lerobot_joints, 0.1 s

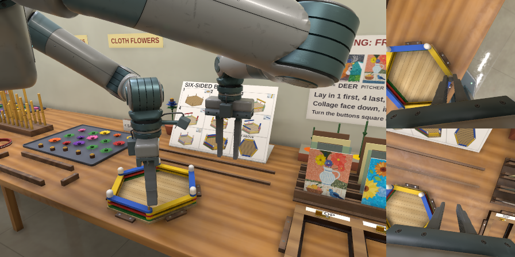R joints 69 40 -88 106 71 -83 38, 561 -199 122, 0 0 -100, 49 -87 0, 36. L joints 53 -10 -96 102 54 -98 80, 307 -189 74, 0 0 -100, -52 -85 0, 17. Torso joints 805. Base. Camera 50 -682 440, 59 74 -32, 78 -62 -1
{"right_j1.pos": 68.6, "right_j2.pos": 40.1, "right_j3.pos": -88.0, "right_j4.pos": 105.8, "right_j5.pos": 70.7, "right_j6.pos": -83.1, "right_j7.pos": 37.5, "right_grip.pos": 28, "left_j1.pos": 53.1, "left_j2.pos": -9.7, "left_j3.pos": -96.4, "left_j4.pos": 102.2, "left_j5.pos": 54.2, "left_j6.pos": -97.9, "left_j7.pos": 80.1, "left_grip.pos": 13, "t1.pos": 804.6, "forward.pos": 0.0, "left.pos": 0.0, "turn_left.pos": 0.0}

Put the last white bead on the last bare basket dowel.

{"right_j1.pos": 68.6, "right_j2.pos": 40.1, "right_j3.pos": -88.0, "right_j4.pos": 105.8, "right_j5.pos": 70.7, "right_j6.pos": -83.1, "right_j7.pos": 37.5, "right_grip.pos": 28, "left_j1.pos": 53.1, "left_j2.pos": -9.5, "left_j3.pos": -96.4, "left_j4.pos": 102.3, "left_j5.pos": 54.2, "left_j6.pos": -97.8, "left_j7.pos": 80.0, "left_grip.pos": 0, "t1.pos": 804.6, "forward.pos": 0.1, "left.pos": 0.0, "turn_left.pos": 0.0}
